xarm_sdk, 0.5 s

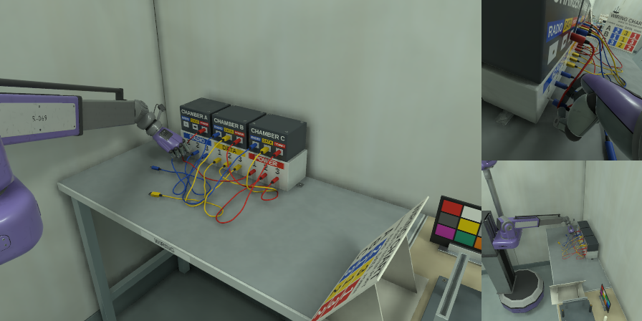R 757 343 783, 41 6 -91, 14 -99 0, 0, tips 16 36 104, 20 58 103, 7 33 70, -8 29 64, -17 31 57. Base. Camera 7 -732 1423, 62 64 -46, 71 -70 -2
arm.set_servo_cartesian([756.9, 342.9, 783.3, -179.8, -24.4, 7.7])
arm.set_gripper_position(0)
arm.move_thumb(16.1, 36.3, 104.0)
arm.move_index(19.7, 58.0, 103.4)
arm.move_middle(7.3, 32.6, 70.5)
arm.move_ring(-7.7, 29.2, 64.2)
arm.move_little(-17.2, 30.9, 56.9)
base.move(0.0, 0.0, 0.0)

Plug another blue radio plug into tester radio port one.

arm.set_servo_cartesian([753.0, 342.6, 782.3, -179.8, -24.3, 7.9])
arm.move_thumb(18.4, 44.2, 99.9)
arm.move_index(20.9, 49.7, 99.1)
arm.move_middle(7.2, 32.6, 70.3)
arm.move_ring(-8.2, 29.5, 63.4)
arm.move_little(-17.0, 30.9, 57.8)
base.move(0.1, 0.0, 0.0)
